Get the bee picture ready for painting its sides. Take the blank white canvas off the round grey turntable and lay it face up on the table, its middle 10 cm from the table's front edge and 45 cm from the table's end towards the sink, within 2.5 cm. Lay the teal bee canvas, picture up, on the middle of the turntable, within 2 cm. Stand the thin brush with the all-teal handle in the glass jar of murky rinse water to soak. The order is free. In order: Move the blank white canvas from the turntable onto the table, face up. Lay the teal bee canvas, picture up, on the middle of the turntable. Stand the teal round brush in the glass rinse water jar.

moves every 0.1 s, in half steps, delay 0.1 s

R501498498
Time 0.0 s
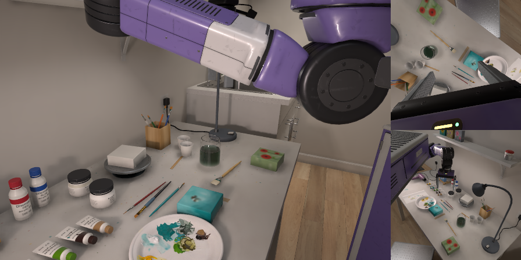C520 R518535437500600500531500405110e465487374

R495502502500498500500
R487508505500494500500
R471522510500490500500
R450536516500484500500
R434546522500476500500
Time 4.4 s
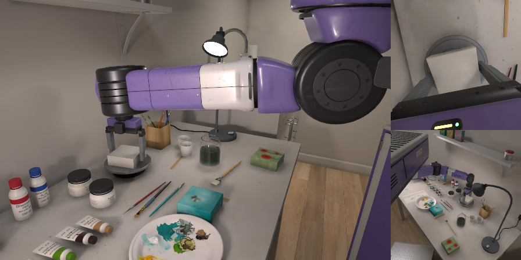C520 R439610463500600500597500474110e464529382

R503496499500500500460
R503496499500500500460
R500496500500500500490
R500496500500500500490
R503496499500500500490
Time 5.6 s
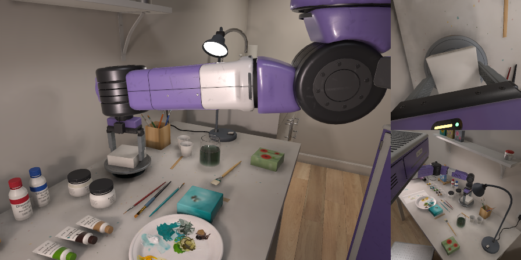C520 R439609463500600500597500474101e463529382

R543466485500502500500e490490471
R568474477500504500500e488490461
R590484470500506500500e488498455
R600488466e490500460
R602490467499504497500
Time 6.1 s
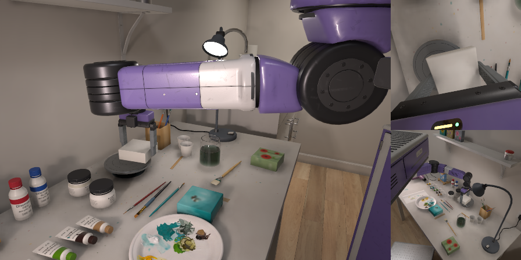C520 R453602459499600501596501472101e461526374

R600490466499506497500
R600490466498506499500
R602490467498506499500
R604490468
R603492469501504498500
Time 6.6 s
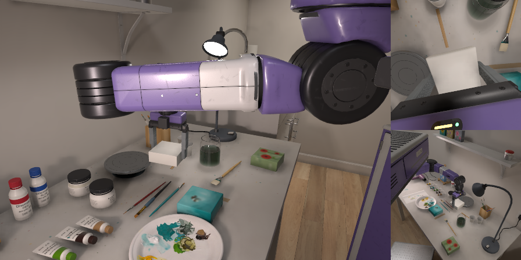C520 R481600450499600500594501467101e459525368

R603494474500506500500
R604496476498506499500
R605498479498506499500
R604502481e513520546
R605508484501504498500e520522556
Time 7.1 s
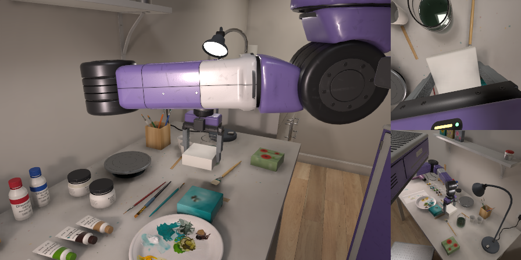C520 R510599443499600500593501463101e461526374

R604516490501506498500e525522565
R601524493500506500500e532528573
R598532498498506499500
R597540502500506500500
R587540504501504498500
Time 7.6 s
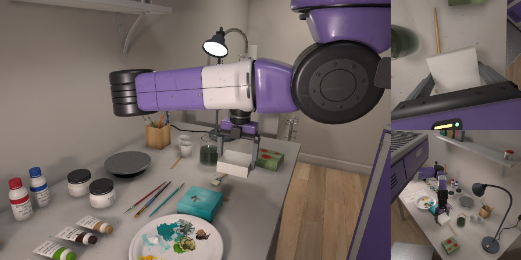C520 R538605441499600500591501458101e468533393

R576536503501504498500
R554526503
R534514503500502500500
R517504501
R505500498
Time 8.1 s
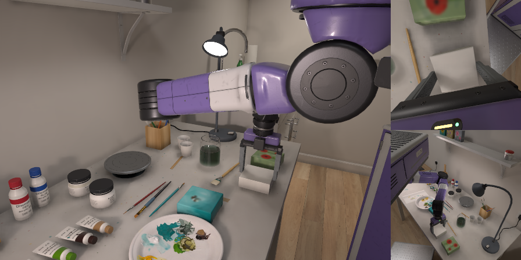C520 R555614442499600500589500455101e478541407

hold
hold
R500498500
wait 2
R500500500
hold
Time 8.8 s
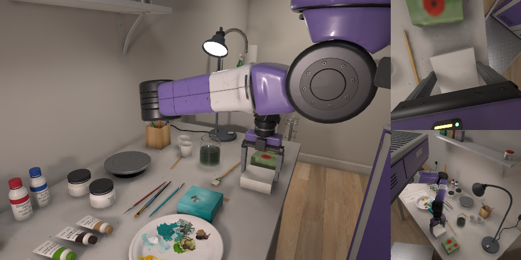C520 R556614442500600500589500455101e479541407

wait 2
R500506500
R500516500
R500524500
R498532499500500500510
R499532497
R499524497
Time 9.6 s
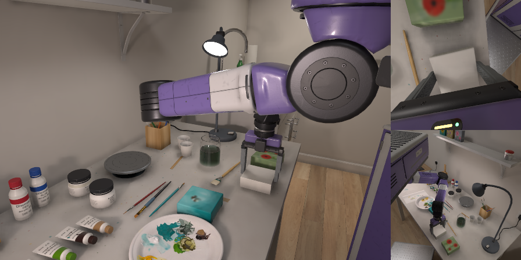C520 R556616442500600500589500455101e479542406

hold
hold
hold
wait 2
R501486498
R501474498
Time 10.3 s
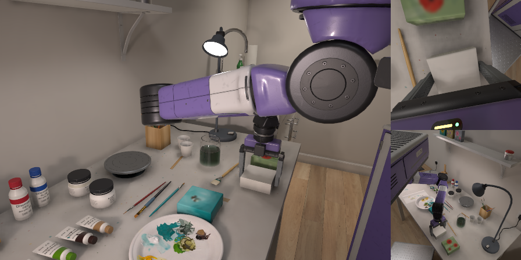C520 R556619442500600500589500455110e479544406

R500456500
R495440497
R481444484497500501500
R461456470494500504500
R441474456491498505500
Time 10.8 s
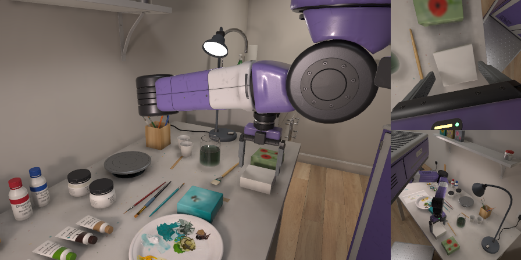C520 R554607441499600499589500455110e477537406

R427490448491498505500
R421498442491500505500
R419498442488498506500e459490418
R417498441488498506500
R419498442488500506500
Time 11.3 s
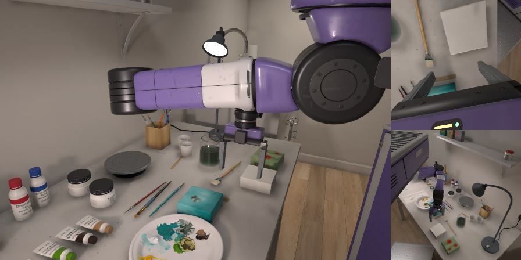C520 R532604425495599490590500457110e463531382

R417498441490498506500
R419498442490498506500
R428504446491498505500
R439510456491498505500
R457510469494500504500
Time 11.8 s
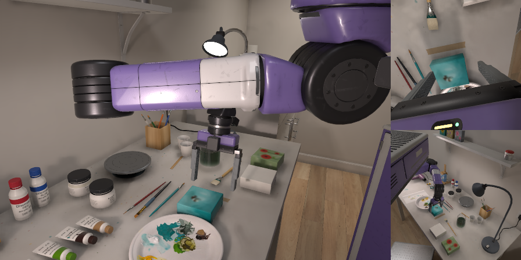C520 R512605410491598482591500458110e459525363

R475508482496500503500
R488504492
hold
hold
hold
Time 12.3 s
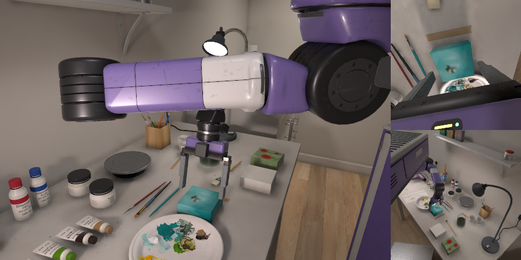C520 R505607405490597479591500458110e458524356

hold
hold
R504498502
hold
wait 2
R498506499497500501500
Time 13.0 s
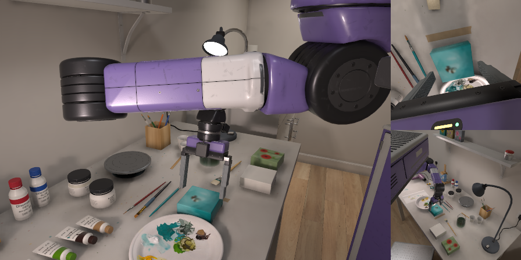C520 R506607406490597479591500458110e458524357

R498514499
R498522499
R499530497
R501532498
R502530501
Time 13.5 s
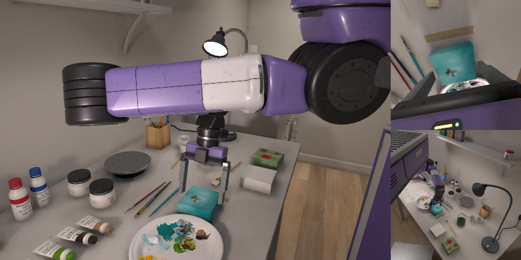C520 R505612405490597477591500458110e458527357

R502524501
R500518500
R500508500
hold
hold
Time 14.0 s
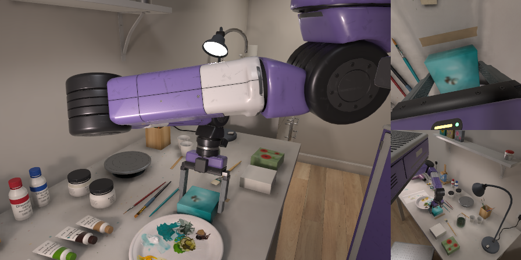C520 R505619406490597478591500458110e459531358

R501498498500500500460
R501498498500500500460
R502498501500500500460
R502498501500500500490
R500498500500500500490
R500498500500500500490
